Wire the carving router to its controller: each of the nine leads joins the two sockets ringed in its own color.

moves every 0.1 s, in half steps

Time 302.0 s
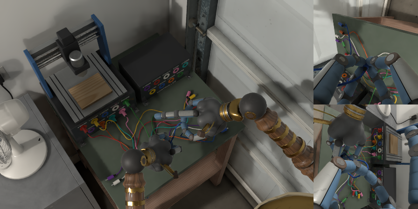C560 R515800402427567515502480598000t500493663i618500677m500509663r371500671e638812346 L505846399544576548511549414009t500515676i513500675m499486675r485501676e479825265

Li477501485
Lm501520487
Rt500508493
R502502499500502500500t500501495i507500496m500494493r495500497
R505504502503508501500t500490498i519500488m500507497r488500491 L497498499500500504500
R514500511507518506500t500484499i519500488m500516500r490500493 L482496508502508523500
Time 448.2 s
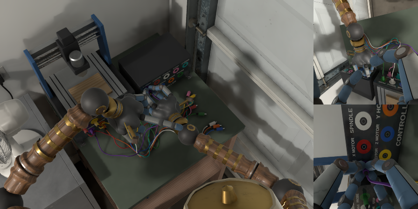C560 R483850467446518582448569451007t500486678i513499676m500513676r486501678e605831348 L482798404546586521475535410031t500526663i646500658m500475663r354500657e380781325

R488502527497492499500
R488502527500492500500
hold
hold
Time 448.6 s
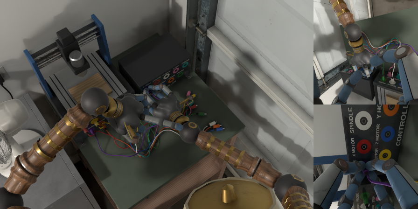C560 R483850467443519580450569448008t500487678i513499676m500514676r486501678e608829351 L482798404546586521475535410031t500526663i646500658m500475663r354500657e379781325

R494500511
R504500498
R504498498
hold
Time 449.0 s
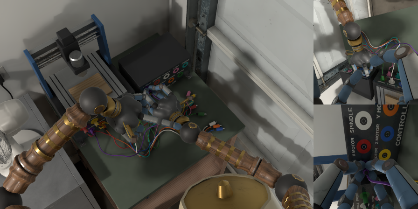C560 R484850467443519580450569448008t500486678i513499677m500513676r485501678e609829350 L481799405547586521476535410031t500526663i646500658m500475663r354500657e379781325

R500498500
hold
hold
R496500506
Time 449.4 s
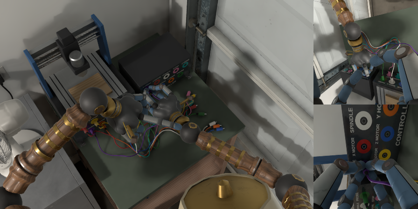C560 R484850467443519580450569448008t500486678i513499677m500514677r485501678e609829350 L482799404547586521476535410031t500526663i646500658m500475663r354500657e379781325

R492500512t500520487i472501481m500472481
Rt500514491i480501487m500480487r522499485
R498500510t500502497i495501497m500495497r507499495
R502500505t500494501i506501502m500506502r496499501
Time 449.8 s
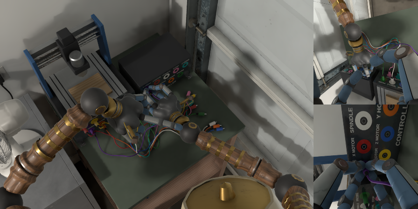C560 R483850467443519580450569448009t500485678i513499677m500514676r485501678e608829350 L482799404546586521475535410031t500526663i646500658m500475663r354500657e379781325

R504498500t500494501i508501502m500507502r494499501
R504498498t500494502i508501503m500507503
R506496493i504500501m500504501r495499501
R518488477498502501500t500495502m500501500r495500501
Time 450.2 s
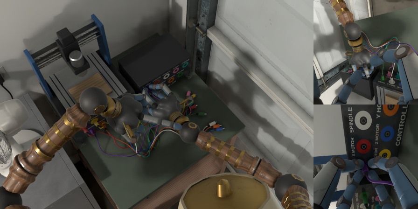C560 R483850467443519580450569448022t500480679i521500679m500521679r480500679e609829350 L481799404547586521476535410031t500526663i646500658m500475663r354500657e379781325

R532478459495504502500t500498501r499500501
R540466452490508507500t500501500r501500500
R544460452485512511500
R551458458479518516500
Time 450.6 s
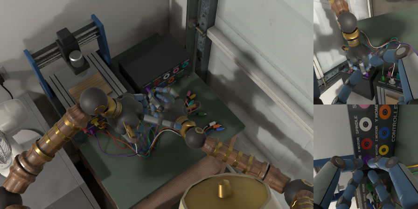C560 R492844458447522582444563446023t500479679i521500679m500521679r479500679e618831345 L482799404547586521476535410031t500526663i646500658m500475663r354500657e379781325

R562460466472524521500t500498500i502500500m500503501r498500500
R575470478467528525500t500492500i508500500m500508501r492500500
R585480484464532527500t500487500i513500500m500513500r487500500 L507502501501500502500t500497500m500503500
R594486491462534528500t500484500i517500500m500516500r483500500 L526528515498502510500t500495500m500505500e521486537
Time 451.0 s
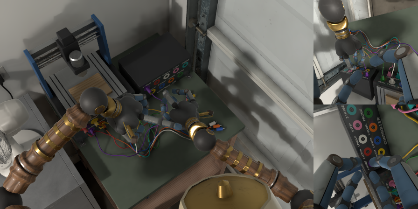C560 R507838452459534585424538448037t500471679i528500679m500528679r472500679e622835337 L482799404546586521475535410030t500525663i646500658m500475663r354500657e379781325

R600492493460534529500t500488500i513500500m500513500 L546556530493506518500t500495500m500505500e537478564
R603496496461534530500 L558570538492508521500t500495500m500505500e554482579
R603494496460534529500 L559572540493508523500t500499499m500501499e561486578
R602494494460534529500 L556572539494506522500t500496498i497500502m500505497r502500502e566486576
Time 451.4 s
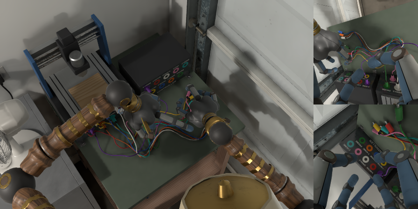C560 R529837451470550581407506463061t500460679i540500679m500540679r460500679e624839330 L493814412534593513466525410019t500519663i646500658m500481663r354500657e390777341

R604494493460536529500 L556570537494506522500t500499499i500499500m500501499r501500500e571488572
R604494493460536529500 L556568537494508520500t500496498i498500502m500505497r502500502e576490569
R603494496460534529500 L556568537494508520500t500495497i495500504m500508495r505500504
R604494498460534529500 L556570537496506521500t500494496i492500506m500510494r507500505
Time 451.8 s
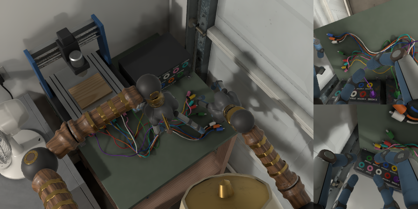C560 R551837450477567571403477490062t500459679i540500679m500541679r460500679e626838329 L504830420520598506458514411009t500515660i643500660m500486659r358500661e406775356

R597494497461532526500 L553570536495506519500t500502503i503500497m500497504r496500496
R560496498474520516500 L549568533496506517500t500504504i506500496m500494506
R521498497 L547566532498504516500i505500496e589502544
L546564530498504514500i502500498e589502537
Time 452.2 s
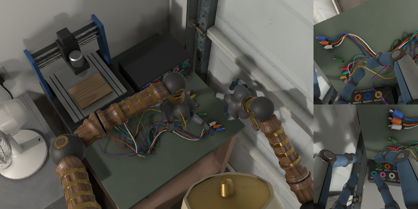C560 R565837449477576561407465510062t500459679i540500679m500541679r459500679e628836331 L515845428506600502452504412013t500516663i645500658m500484662r355500658e425775366

L541558528497504512500e585508530
L524536516i501500499e553508516
L509512505
L497498499
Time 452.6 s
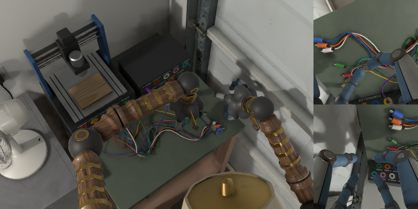C560 R565837449478576560407465510062t500459679i540500679m500541679r459500679e628836331 L521854433500600499451499413013t500517663i646500657m500484663r354500658e437776370

hold
hold
hold
hold
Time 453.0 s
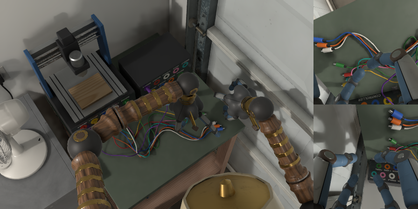C560 R565837449478576561407465510062t500459679i540500679m500541679r459500679e628836331 L520854432500600500451500413013t500517663i646500657m500484663r354500658e437776370

R497498499 L497498497
L497498497
hold
hold
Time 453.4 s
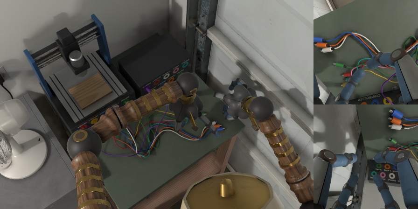C560 R565837449478576561407465510062t500459679i540500679m500541679r459500679e628836331 L520854432500600500451500413013t500517663i646500657m500484663r354500658e436776370

R480496461491504508500 L480498469500508500500
R467492429480506515500 L465498445500514500500
R471492445 L473498457500510500500
R488496479495500502500 L491498484500504500500
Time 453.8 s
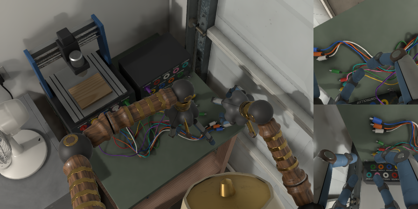C560 R560836440474579555410460515062t500459679i541500679m500541679r459500679e626838329 L515854425500600500445501416014t500517663i646500657m500484663r354500658e429778367

hold
hold
hold
L498498496
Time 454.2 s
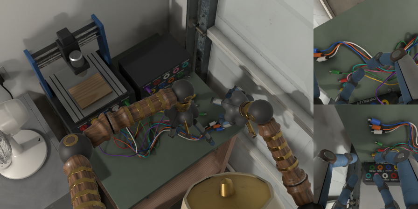C560 R560836440473580554410460516062t500459679i541500679m500541679r459500679e626838329 L516854425500600500445500417014t500517663i646500657m500484663r354500658e429778367

R496496495
R496496495 L496498495
hold
L499498498
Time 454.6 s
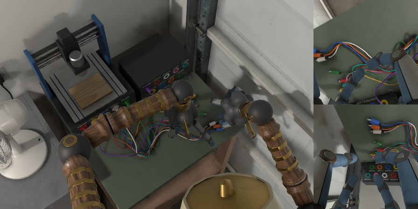C560 R560836439474580554410460516062t500459679i541500679m500541679r459500679e626838329 L515854425500600500445500417014t500517663i646500657m500484663r354500658e428778367

hold
hold
L492524501
L486552504e505520496
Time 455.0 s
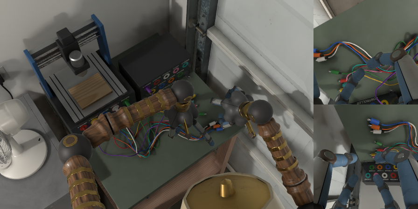C560 R560836439474580554410460516062t500459679i541500679m500541679r459500679e626838329 L515856425500600500445500417014t500517663i646500657m500484663r354500658e429779366

L486560504
L486556504500502500500
L489550500
L489542500
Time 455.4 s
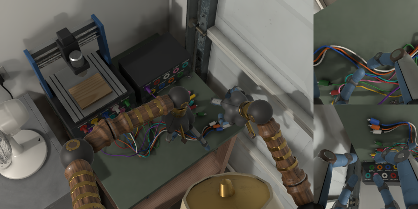C560 R560836439474580554410460516062t500459679i541500679m500541679r459500679e626838329 L512869427500600499444500417014t500517663i646500657m500484663r354500658e429784365

L496530500
L497520499t500503500m500497500
L500508500t500508500m500492500
L503504501t500508500m500489501
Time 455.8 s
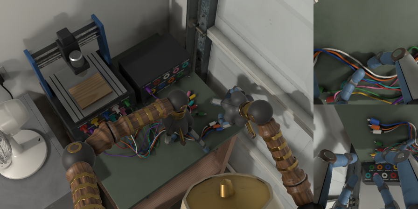C560 R560836439474580554410460516062t500459679i541500679m500541679r459500679e626838329 L512874427500600500444500417018t500520663i646500657m500483661r354500658e430787364

L504502505m500488502
L504500505t500503500m500488503
L504500505m500490504
L504500505
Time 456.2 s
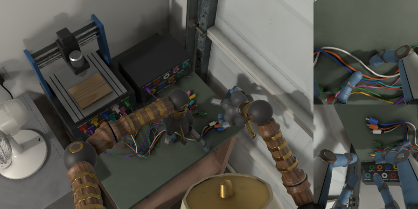C560 R560836439474580554410460516062t500459679i541500679m500541679r459500679e626838329 L513874428500600500444500417032t500526663i646500657m500474660r354500658e431787364

Lm500493505
L500498500m500493505
L499490498m500494506e502490505
L499484498t500497500m500496504
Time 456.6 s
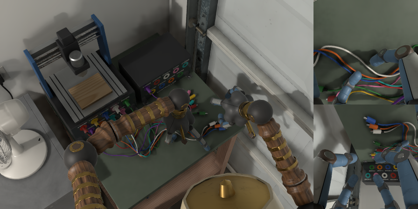C560 R560836439474580554410460516062t500459679i541500679m500541679r459500679e626838329 L513873428500600500444500417035t500526663i646500657m500471663r354500658e431786365

L499484498t500495500m500506500
L498490496m500513498
L498496495t500496500m500509498
L497498493t500496500m500506499
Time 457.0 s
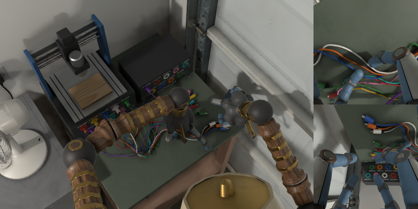C560 R560836439474580554410460516062t500459679i541500679m500541679r459500679e626838330 L513871428500600500444500417022t500521663i646500657m500480663r354500658e431785365

L495500493t500501500m500501499
L496502495t500499499i498500502m500504498r502500502
L498510496t500498500i500500501m500502500r499500500
L500518496t500498499i499500501m500502499r501500501
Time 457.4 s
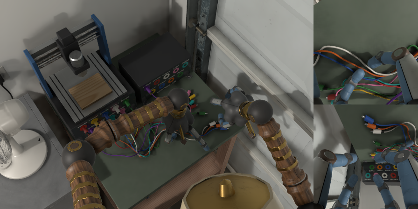C560 R560836439474580554410460516062t500459679i541500679m500541679r459500679e626838330 L512872428500600500444500417016t500519662i645500658m500483662r354500658e430786364

L501512497t500496497i494500505m500506496r505500504
L499504498t500499501i501500499m500498502r500500499
Lt500499500i501500499m500500501r498500498
Lt500501502i503500497m500498503r496500496
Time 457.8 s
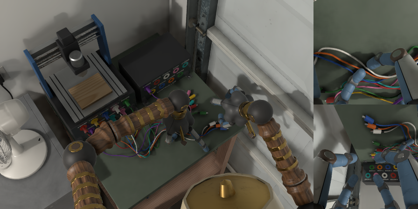C560 R560836439474580554410460516062t500459679i541500679m500541679r459500679e626838330 L512874428500600500444500417012t500517662i644500659m500485660r358500661e431786364

Lt500496501m500501503
hold
Lt500495500m500502502
Lt500495500i501500500m500497502
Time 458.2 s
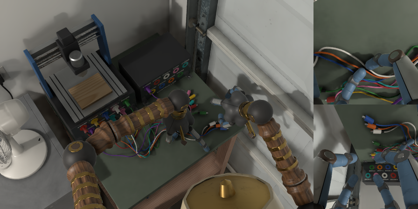C560 R560836439474580554410460516062t500459679i541500679m500541679r459500679e626838330 L512874428500600500444500417006t500513663i645500658m500487661r358500661e431786364

Lt500495500
Lt500495500
Lt500495500
Lt500495500
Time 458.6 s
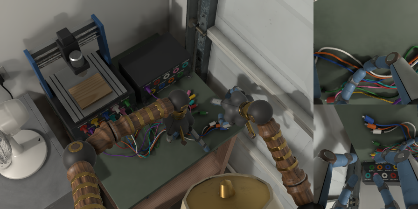C560 R560836439474580554410460516062t500459679i541500679m500541679r459500679e626838330 L512874428500600500444500417000t500506663i646500657m500486661r358500661e431786364

Lt500495501
Lt500499498i499500501m500501500r497500497
Lt500497496i496500504m500506497r500501500
Lt500495493i492500507m500511494r504500503
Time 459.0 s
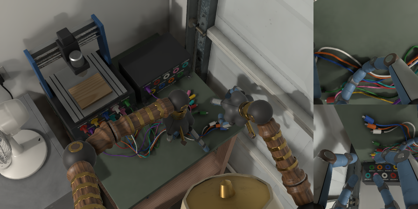C560 R560836439474580554410460516062t500459679i541500679m500541679r459500679e626838330 L512874428500600500444500417000t500503662i644500660m500487660r358500661e431786364

Li491500507r507500506
Li492500507r509500507
Li492500506r509500507
L498490496i492500506r510500507
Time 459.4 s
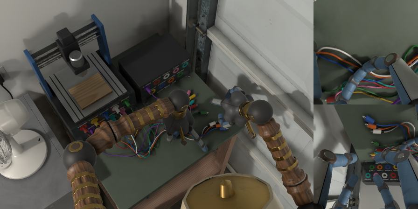C560 R560836439474580554410460516062t500459679i541500679m500541679r459500679e626838330 L512873428499600500444500417000t500504663i638500665m500488660r361500664e431786364

L498472496
L499454498t500493494i492500505r508500505
L499440498i494500504r507500505e495470509
L499432498i494500504r508500504e494462511
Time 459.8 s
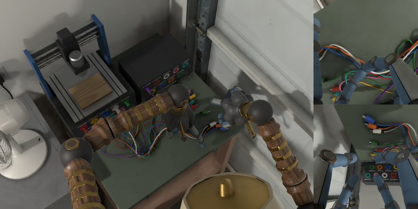C560 R560836439474580554410460516062t500459679i541500679m500541679r459500679e626838329 L512863428500600500444500417000t500504663i628500671m500488660r372500672e429782365

L499426498i494500503r505500503e496464511
L499446498i497500501r501500500e499476507
L499476498i498500501r503500501
Li496500502
